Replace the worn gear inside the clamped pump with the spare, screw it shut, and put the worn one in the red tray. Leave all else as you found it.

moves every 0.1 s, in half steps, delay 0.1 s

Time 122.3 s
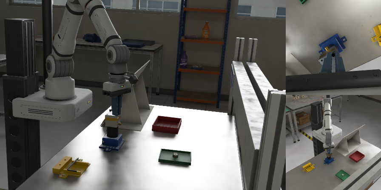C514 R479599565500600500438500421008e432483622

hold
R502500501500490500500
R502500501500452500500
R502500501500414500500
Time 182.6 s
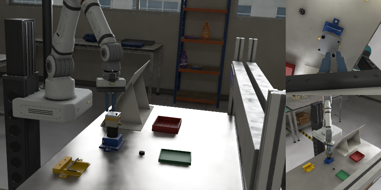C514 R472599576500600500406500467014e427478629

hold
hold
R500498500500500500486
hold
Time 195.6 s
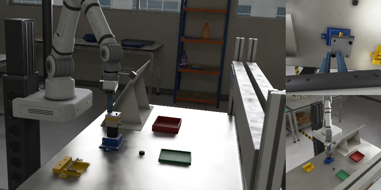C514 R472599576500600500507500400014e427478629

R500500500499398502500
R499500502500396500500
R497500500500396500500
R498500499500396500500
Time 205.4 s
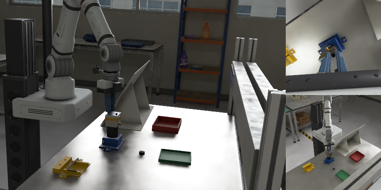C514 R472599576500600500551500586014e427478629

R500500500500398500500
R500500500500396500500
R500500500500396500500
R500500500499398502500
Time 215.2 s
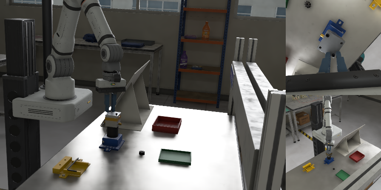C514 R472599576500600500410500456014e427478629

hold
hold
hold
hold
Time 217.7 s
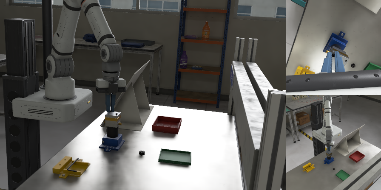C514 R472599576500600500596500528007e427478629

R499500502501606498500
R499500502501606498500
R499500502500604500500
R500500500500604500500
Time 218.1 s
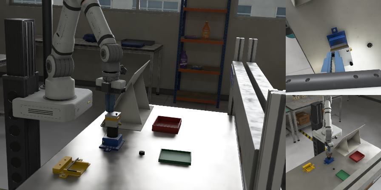C514 R472599576500600500587500451007e427478629

R500500500500604500500
R500500500500606500500
R500500500500606500500
R500500500500606500500
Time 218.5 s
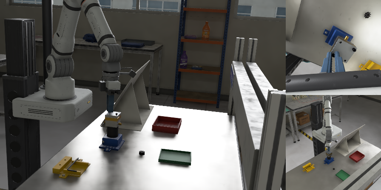C514 R472599576500600500527500404007e427478629

R500500500500596500500
R500500500498556499500
R500500500498518499500
hold
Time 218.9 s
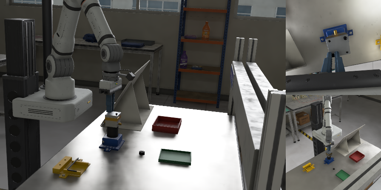C514 R472599576500600500464500407007e427478629

hold
R500500500500532500500
R500500500500558500500
R500500500500542500500
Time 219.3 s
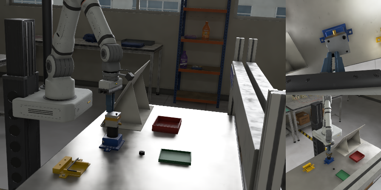C514 R472599576500600500455500411007e427478629

hold
hold
R500500500500502500510
R500500500500502500509
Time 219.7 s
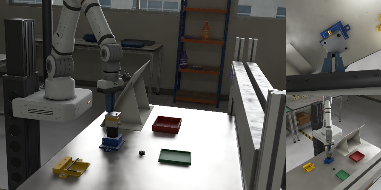C514 R472599576500600500439500421007e427478629

hold
hold
R500500500500492500500
R500498500500452500500
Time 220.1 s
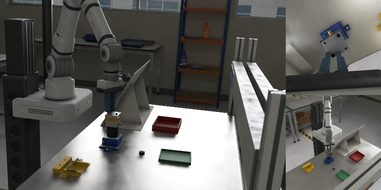C514 R472599576500600500439500421016e427478629

R500498500500412500500
R500496500500394500500
R500496500500390500500
R500496500500390500500
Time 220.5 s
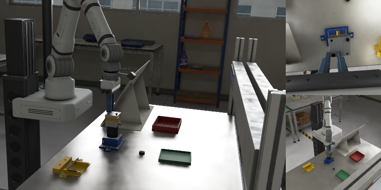C514 R472599576500600500489500401016e427478629

R500496500500390500500
R500496500500388500500
R500496500499388502500
R500496500499390502500
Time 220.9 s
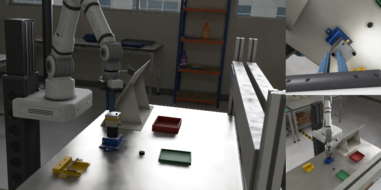C514 R472598576500600500567500425016e426478630

R500498500500390500500
R500498500500390500500
R500496500500390500500
R500496500499390502500
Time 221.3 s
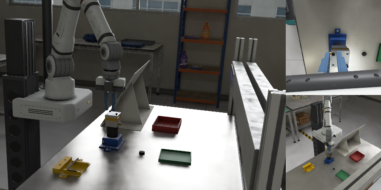C514 R472598576500600500600500499016e426478630

R500496500499390502500
R500496500500388500500
R500496500500394500500
R501488496500422500500
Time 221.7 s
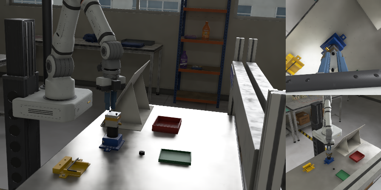C514 R472597576500600500567500574016e426477630

R507482490500452500500
R514484480500464500500
R522490469499464502500
R525496461499462502500
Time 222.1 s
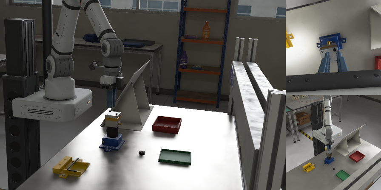C514 R474594573500600500528500596016e426478630

R525504461500462500500
R518514471500464500500
R512522484500464500500
R505522493500464500500
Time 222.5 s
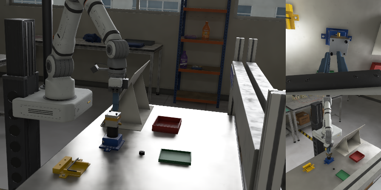C514 R479595566500600500500500600016e430481624

R501518498500470500500
R500510500498482499500
hold
hold
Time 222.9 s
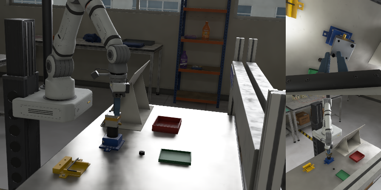C514 R480599565500600500478500598016e432483622

hold
R500500500500500500484
hold
hold
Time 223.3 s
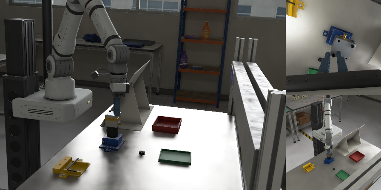C514 R480599565500600500478500597015e432483622

hold
hold
hold
R500500500500508500500
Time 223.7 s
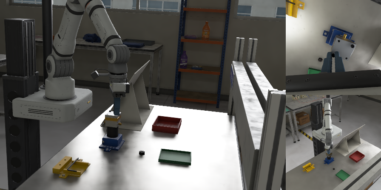C514 R480599565500600500478500598007e432483622

R500500500500546500500
R500500500500584500500
R500500500501602498500
R500500500501606498500
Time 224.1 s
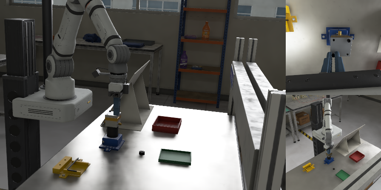C514 R480599565500600499520501598007e432483622

R500500500501606498500
R500500500501606498500
R500500500501608498500
R500500500501608498500
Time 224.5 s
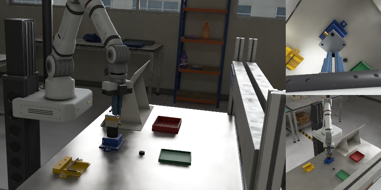C514 R480599565500600500585500553007e432483622

R499500502501606498500
R499500502501606498500
R499500502503606500500
R499500502503606500500
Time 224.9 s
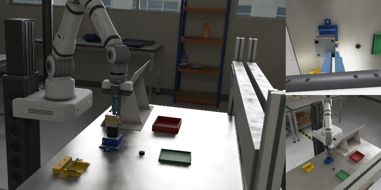C514 R480599565500600500597500475007e432482622

R499500502500606500500
R499500502500606500500
R499500502501606498500
R499500502501608498500
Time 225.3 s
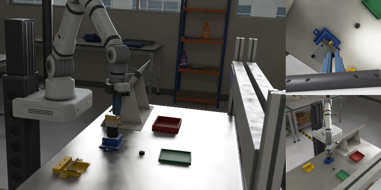C514 R480599565500600500550500413007e432483622

R499500502500608500500
R499500502502606501500
R499500502503606500500
R499500502501598498500
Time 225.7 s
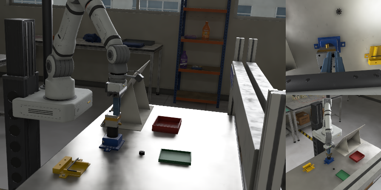C514 R480599565500600500471500404007e432483622

R499500502500562500500
hold
hold
hold
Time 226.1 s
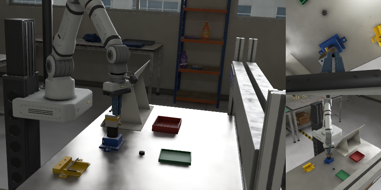C514 R480599565500600500438500422007e432483622

R499500502500500500510
R499500502500500500507
hold
hold
R501500498500476500500
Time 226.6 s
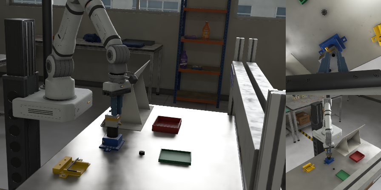C514 R479599565500600500438500422014e432483622

R500500500500434500500
R500500500499406502500
R500498500499398502500
R500498500500396500500
